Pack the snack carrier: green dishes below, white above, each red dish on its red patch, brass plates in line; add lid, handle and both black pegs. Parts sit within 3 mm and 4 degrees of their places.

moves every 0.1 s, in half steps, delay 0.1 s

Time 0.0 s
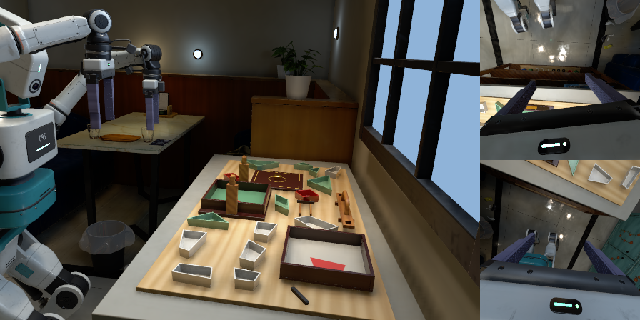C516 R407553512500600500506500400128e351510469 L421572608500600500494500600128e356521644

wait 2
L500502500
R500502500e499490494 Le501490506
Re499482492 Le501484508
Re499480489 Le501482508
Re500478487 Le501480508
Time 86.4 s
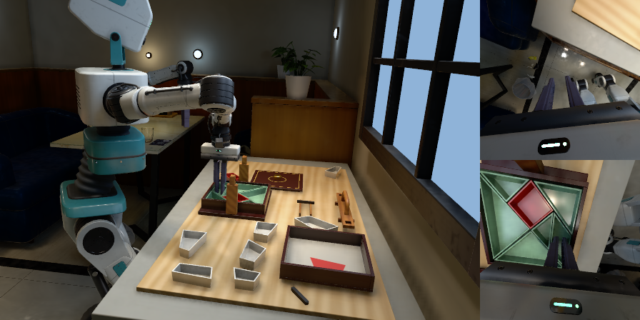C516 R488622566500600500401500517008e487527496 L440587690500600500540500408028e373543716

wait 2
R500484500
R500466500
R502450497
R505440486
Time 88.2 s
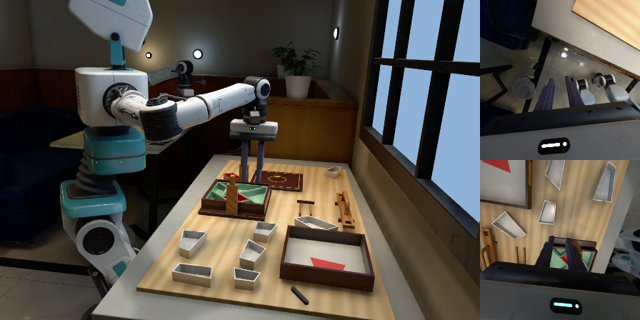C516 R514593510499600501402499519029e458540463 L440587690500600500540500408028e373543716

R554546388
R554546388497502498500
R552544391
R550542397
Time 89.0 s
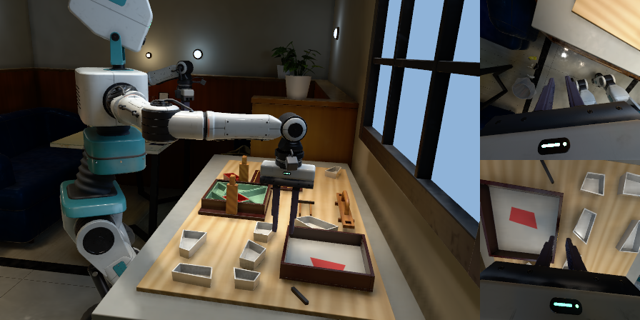C516 R533610469499600501402499521029e458541463 L440587690500600500540500408028e373543716

R505516491498500499500
hold
hold
hold
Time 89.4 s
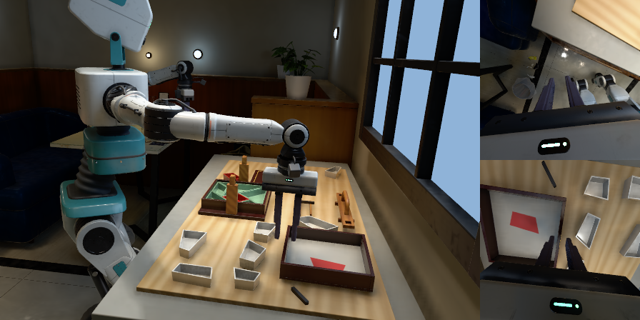C516 R534613467500600500402500521029e459541464 L440587690500600500540500408028e373543716

hold
R503506500
R506514499
R506518499500498500500
R503516500
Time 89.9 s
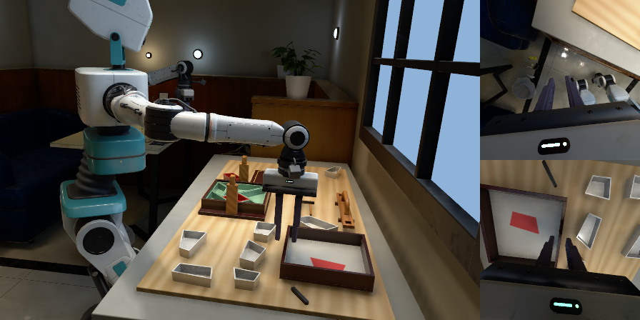C516 R535614467500600500402500521029e460540464 L440587690500600500540500408028e373543716

R500516500
R500518500
R500522500
R500522500
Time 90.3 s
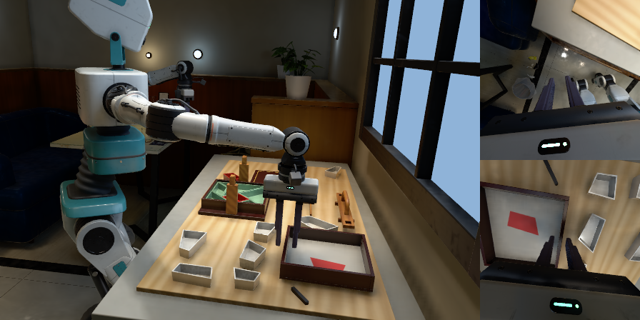C516 R535618467500600500402500520029e461541465 L440587690500600500540500408028e373543716

R500520500
R500514500501500498470
R500508500
R498506499
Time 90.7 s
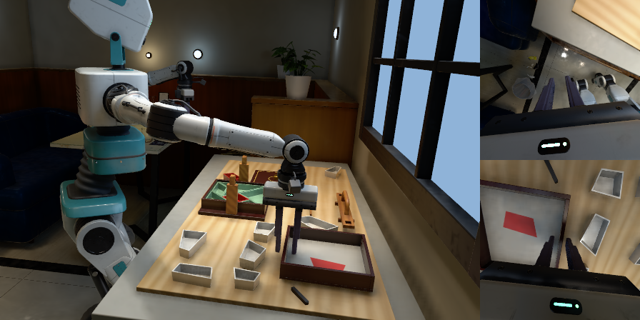C516 R535622467500600500402500520029e461541465 L440587690500600500540500408028e373543716

hold
hold
hold
hold
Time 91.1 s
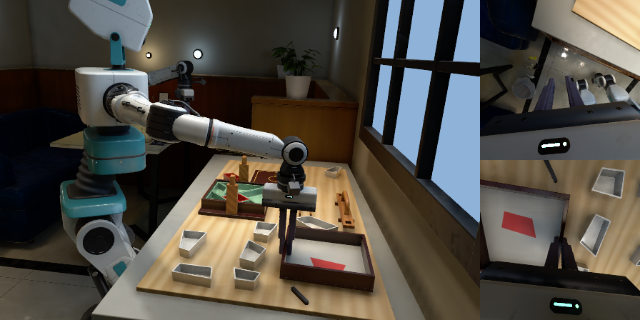C516 R535623467500600500402500520007e461541465 L440587690500600500540500408028e373543716

hold
R502486501
R500470503
R497458510
R490450520
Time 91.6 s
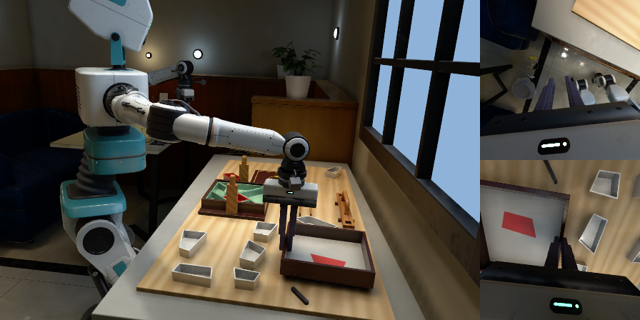C516 R535619467499600500402499520007e461541465 L440587690500600500540500408028e373543716

R478450541
R464454563
R456454572
R457454575500498500500
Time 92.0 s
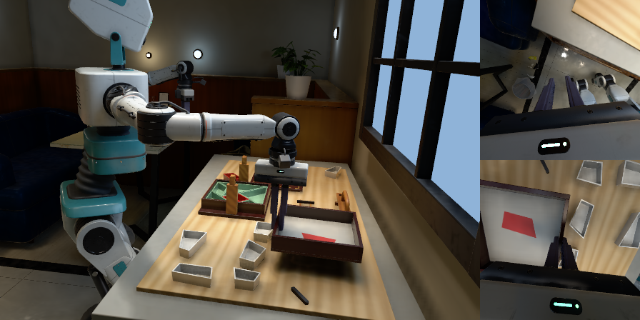C516 R528609478500600500402500520007e456542462 L440587690500600500540500408028e373543716

R456456577
R454456578
R454456578
R456456577501498498500
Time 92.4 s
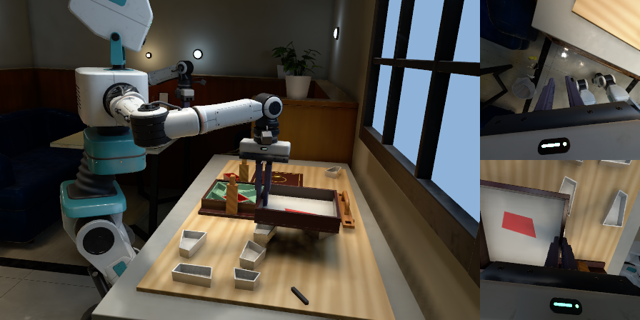C516 R519600494500600499402500520007e453543460 L440587690500600500540500408028e373543716

R456456577
R454454578
R454454578
R456458580
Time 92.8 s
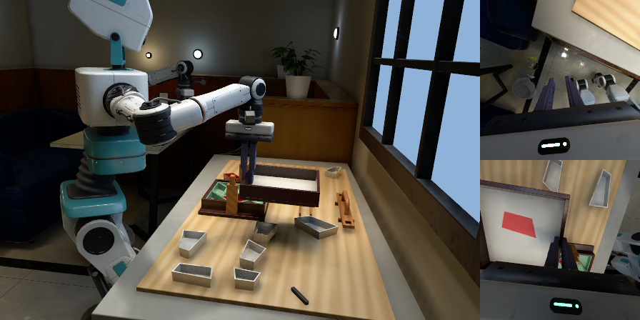C516 R509590511500600499402500519007e455541461 L440587690500600500540500408028e373543716

R455468581503498500500
R452478584
R449488585500498500500e533468526
R449496585e538460532
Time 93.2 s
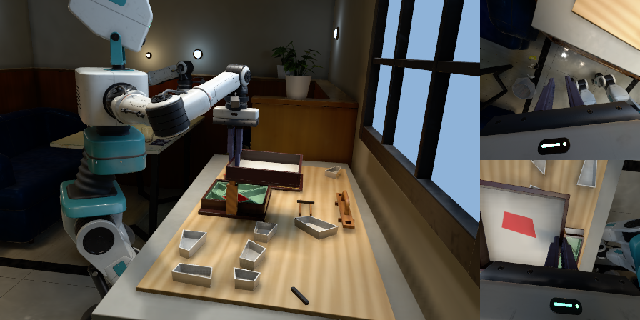C516 R498584529500600500402500518007e462537465 L440587690500600500540500408028e373543716

R451496586501498498500e539460535
R449498585
R451498583
R453500580
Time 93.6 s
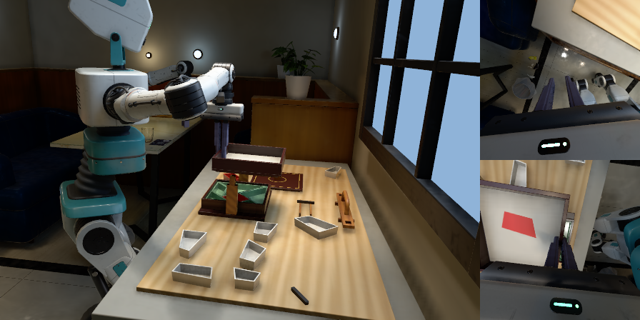C516 R487584547500600499402500518007e471528473 L440587690500600500540500408028e373543716

R464506566501498498500
R473512548
R484516528
R493516515e507494511
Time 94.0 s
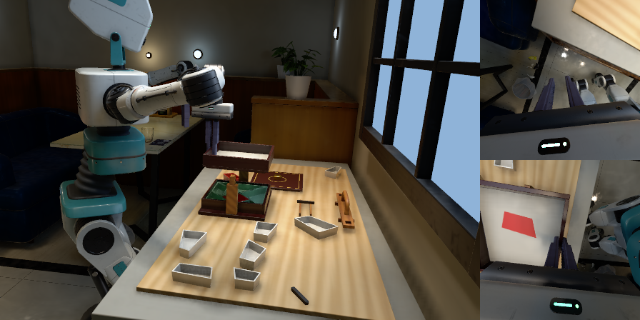C516 R480586560499600500401499517007e479522484 L440587690500600500540500408028e373543716

R499510504e502496504
R502502501e500496500
hold
R500498500
hold
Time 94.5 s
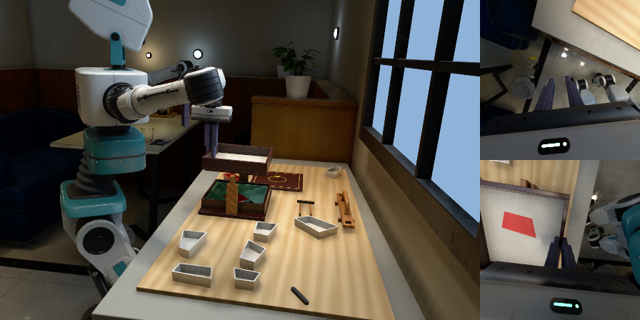C516 R479588561499600500401499517007e480522486 L440587690500600500540500408028e373543716

hold
R500498500499500494500
R500500500
R500502500499500494500
R500506500
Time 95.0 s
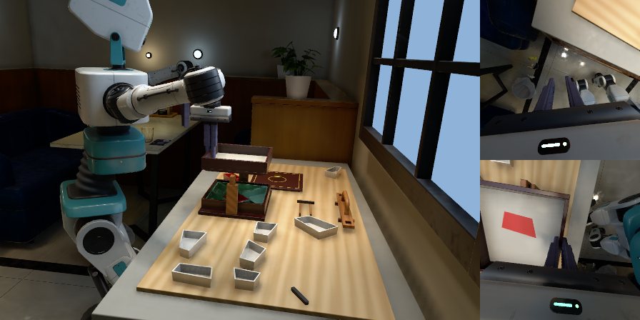C516 R479589561501600500401501517007e480522486 L440587690500600500540500408028e373543716

R500510500
R500512500
R500512500
R501514498
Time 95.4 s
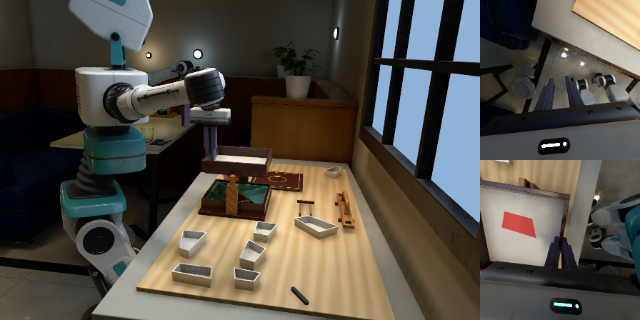C516 R479591561501600500401501517007e480522486 L440587690500600500540500408028e373543716

R501524498
R500536500
R502542501
R500546500
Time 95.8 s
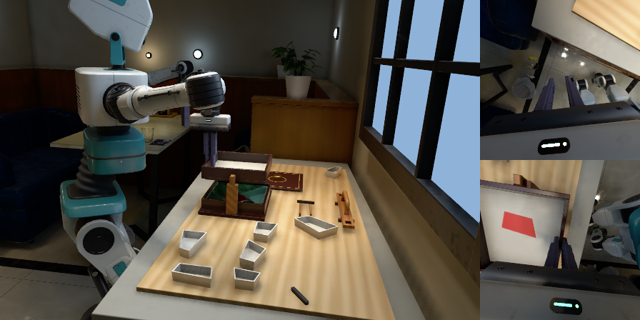C516 R479597561501600500401501517007e481525486 L440587690500600500540500408028e373543716

R500546500
R500544500
R501534498e504506505
R501524498e502500504
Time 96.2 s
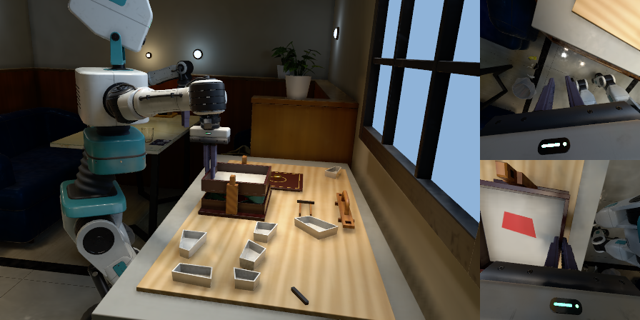C516 R479608561501600500401501517007e483529487 L440587690500600500540500408028e373543716

R502516501
R502514501500500500518
R503510500
hold
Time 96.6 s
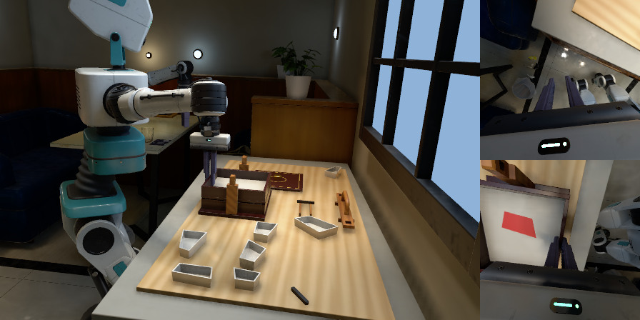C516 R479613561501600500401501517007e483530488 L440587690500600500540500408028e373543716

R498500499
hold
hold
hold
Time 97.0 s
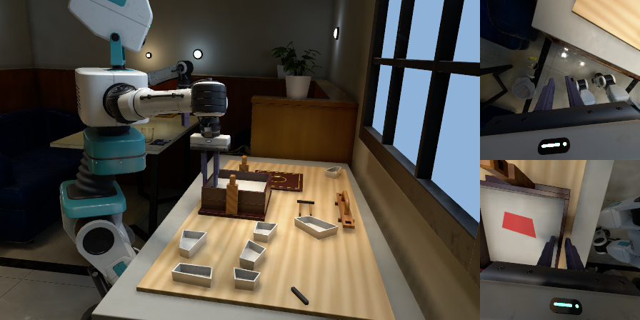C516 R479613561501600500401501517025e483530488 L440587690500600500540500408028e373543716

hold
hold
R500484500
R500466500
R503454500
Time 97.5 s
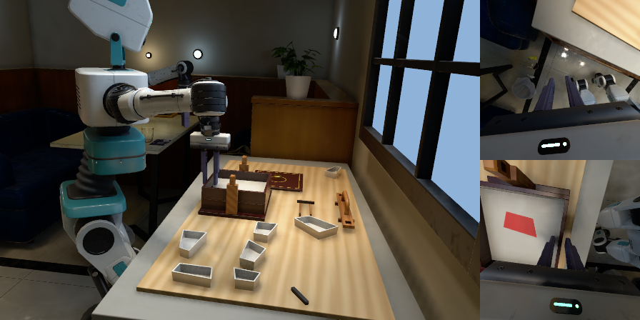C516 R479611561501600500401501517025e483529487 L440587690500600500540500408028e373543716

R509450495500498500500
R529462479498492499500
R551478466498488499491
R578490452500482500500
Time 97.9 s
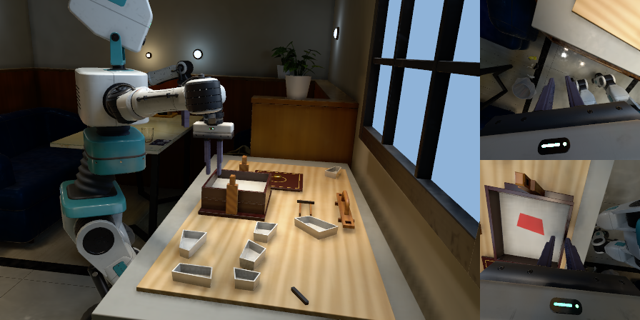C516 R484602558502600500401502513025e480527484 L440587690500600500540500408028e373543716

R596496438499476502500
R604500431499472502500e475510470
R607500431500472500500
R608500429498472499500
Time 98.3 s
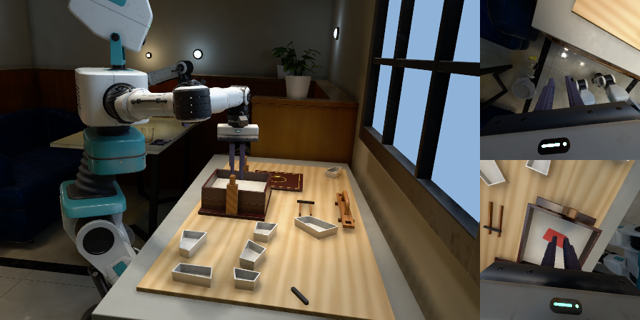C516 R505601545501600501400501494016e474531476 L440587690501600500540500408028e373543716

R608502429498472499500
R610504431498472499500
R610506431497472498500
R606522433497472498500
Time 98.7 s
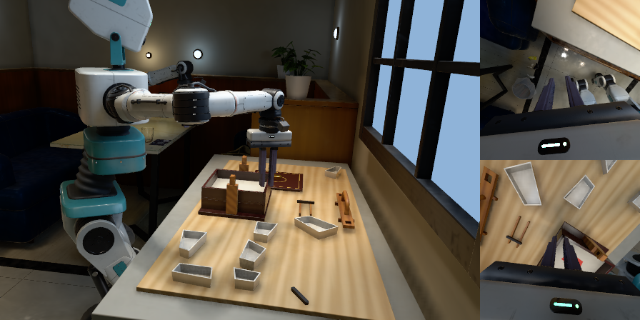C516 R528601529500600501404500474016e474532476 L440587690501600500540500408028e373543716

R603538436500472497500
R599546438500474497500e535500543
R594546441498476499500e541508555
R578538452497480498500e537514554
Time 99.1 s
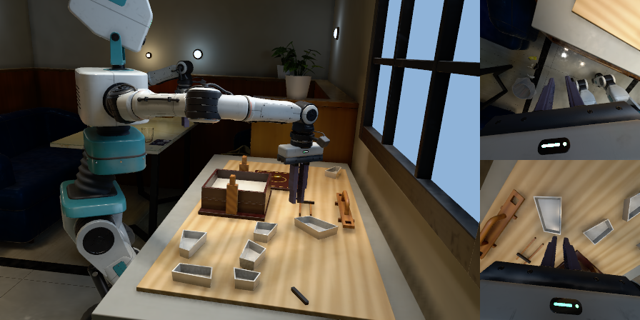C516 R550609514499600501411500455016e480533483 L440587690501600500540500408028e373543716

R559536467498486496500
R539530479500492497500
R521526489498494499500
R510516497
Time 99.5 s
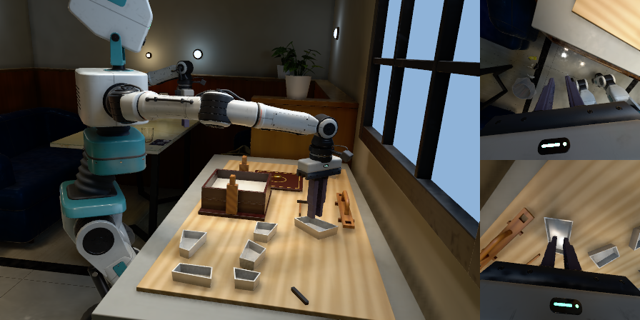C516 R561616507500600501415500447016e488537494 L440587690500600500540500408028e373543716

R503506500
hold
hold
hold
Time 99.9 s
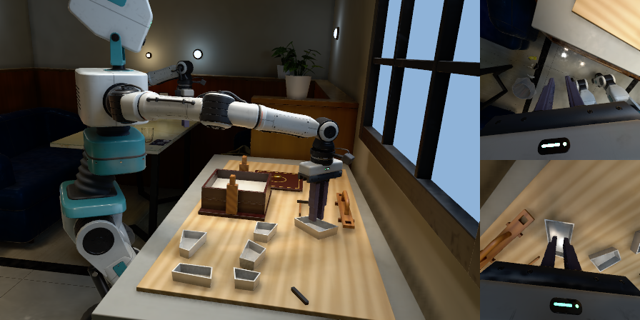C516 R562617507500600500416500446016e488538495 L440587690500600500540500408028e373543716

R502510501
R502522501
R499528502
R499526502
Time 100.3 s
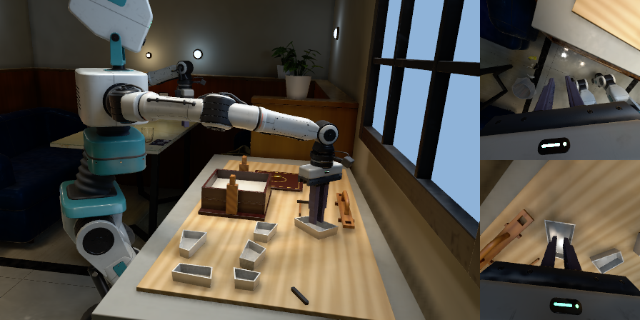C516 R562620507500600500416500446016e489539496 L440587690500600500540500408028e373543716

R500522500
R500516500500500500528
R500510500
R502504501
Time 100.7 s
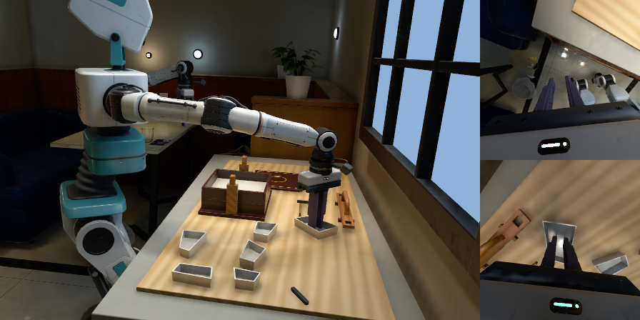C516 R562625507500600500416500446019e489541496 L440587690500600500540500408028e373543716

R502502501
R500502500
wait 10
R500488500
R497472500501502498500
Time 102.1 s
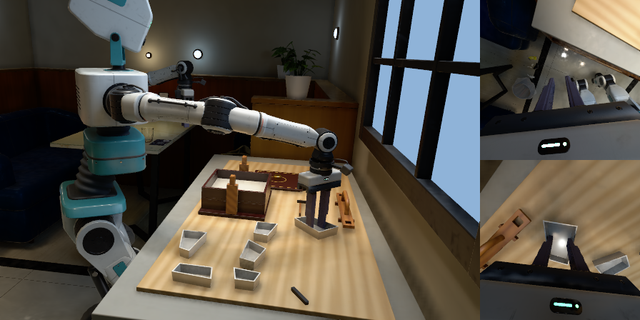C516 R562625507500600500416500446036e489541497 L440587690500600500540500408028e373543716

R495460504
R485454509500504500500
R464444520500510500500
R443436531500516500500
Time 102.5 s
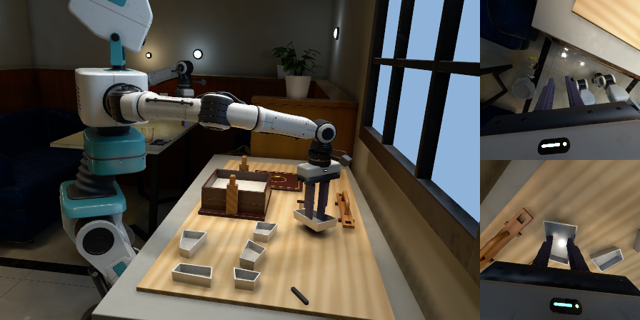C516 R560618508501600500415501448036e487538493 L440587690500600500540500408028e373543716

R427432539502520501500
R417432545502524501500
R409438548502526501500
R404446552500526503500
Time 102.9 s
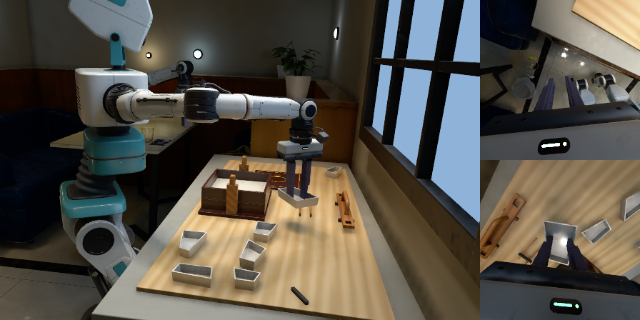C516 R545603517501600500408501461036e478532481 L440587690500600500540500408028e373543716

R401452555500526503500e474490475
R401456555502528501500
R400458554502528501500
R397462554500528503500
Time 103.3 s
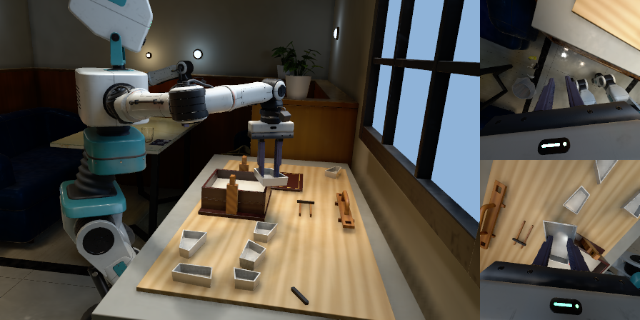C516 R524592528502600500402502480036e471531474 L440587690500600500540500408028e373543716

R396474556500528503500
R397488557502528504500
R405500553503526502500
R419512546502522501500
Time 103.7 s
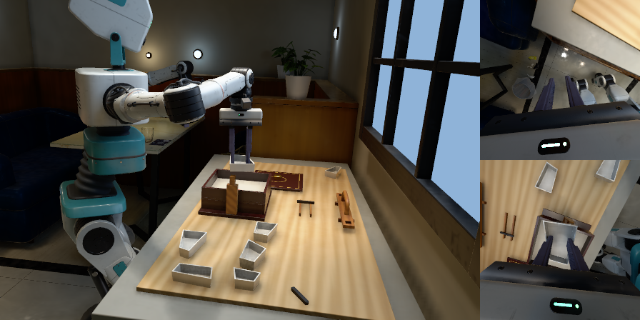C516 R502587540502600500400502501036e470531472 L440587690500600500540500408028e373543716

R441534533500516503500e510494510
R464556520502510504500e505498506
R481560511502506504500e505510504
R491550505e503512500
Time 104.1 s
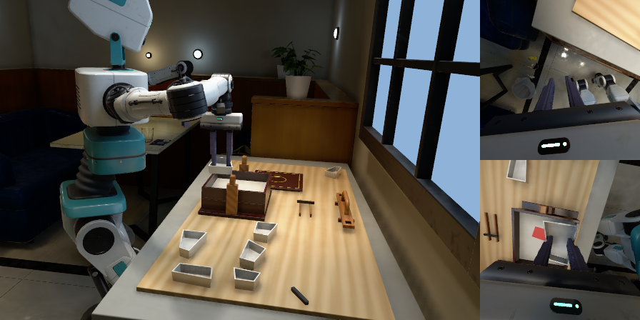C516 R488594547501600500401501514036e472529474 L440587690500600500540500408028e373543716

R495538504
R498524503501500498500
R497512500
hold
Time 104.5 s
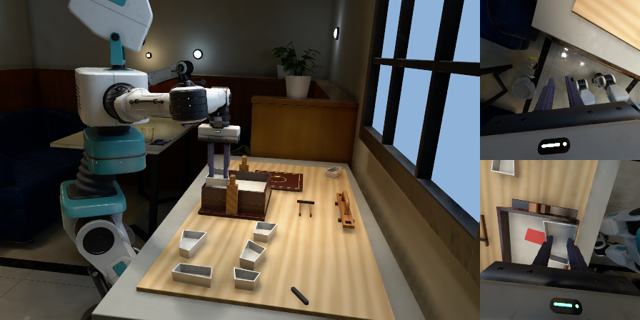C516 R487603548501600500401501515036e472532474 L440587690500600500540500408028e373543716

R500500500
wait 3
R500500500
R500508500499500502500
R500518500
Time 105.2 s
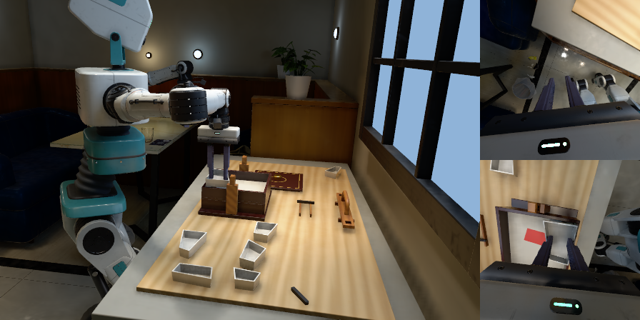C516 R487603548501600501401501515036e472532474 L440587690500600500540500408028e373543716

R500522500
R500522500
R500522500
R500520500
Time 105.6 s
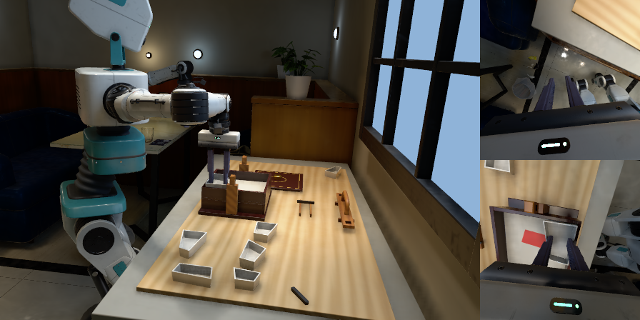C516 R487608548500600500401500515036e473533475 L440587690500600500540500408028e373543716

R500516500
R500512500500500500490
R500508500
R500504500
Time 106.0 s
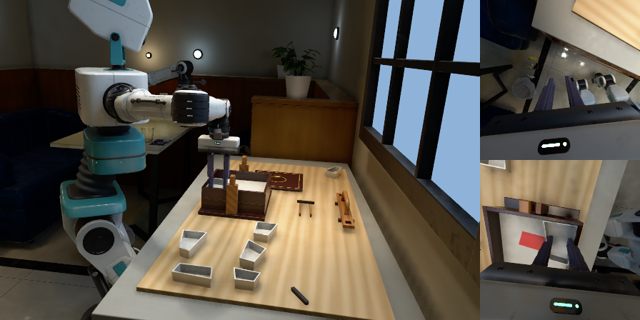C516 R487612548500600500401500515036e473534475 L440587690500600500540500408028e373543716

hold
hold
hold
hold
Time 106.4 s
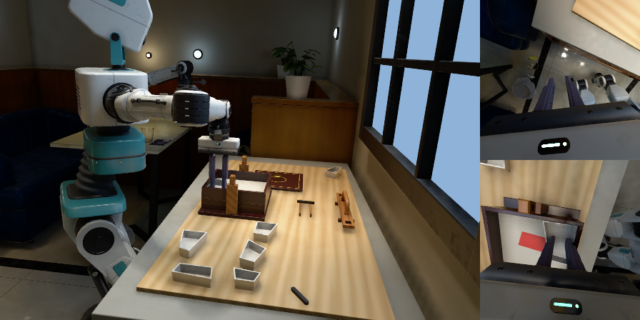C516 R487612548500600500401500515026e473534475 L440587690500600500540500408028e373543716

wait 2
R500484500
R500468500
R501454496
R501442488
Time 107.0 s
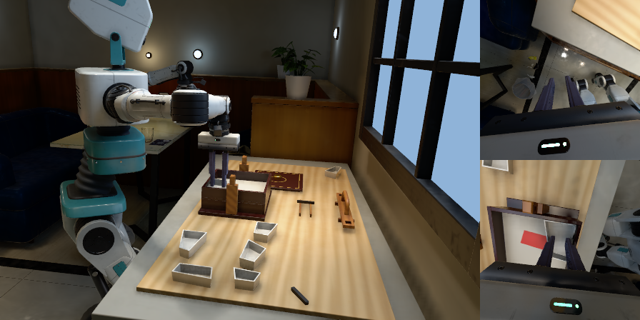C516 R487608548500600500401500515026e473533475 L440587690500600500540500408028e373543716

R504432465500498500500
R507428439500494500473
R505436418499494502500
R504454407499494502500
